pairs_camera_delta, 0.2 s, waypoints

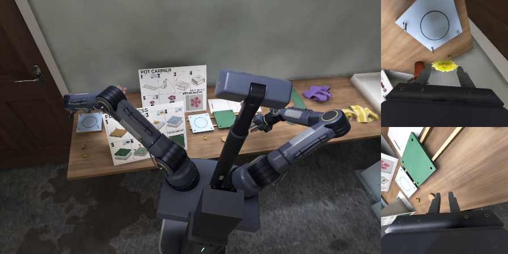R 361 13 1389, -53 38 76, 77 58 25, 20. L -585 -127 1321, -9 -4 100, -85 -52 -9, 64. Base. Camera 1172, 9 -60 -79

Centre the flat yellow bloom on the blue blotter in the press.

R: position x=+0 y=+0 z=+0 rotation rx=+0.0 ry=-0.1 rz=+0.1 | L: position x=-13 y=+29 z=+14 rotation rx=+2.0 ry=+0.6 rz=-12.2 grip=-1 | base forward=+0 left=+0 turn_left=+0.0
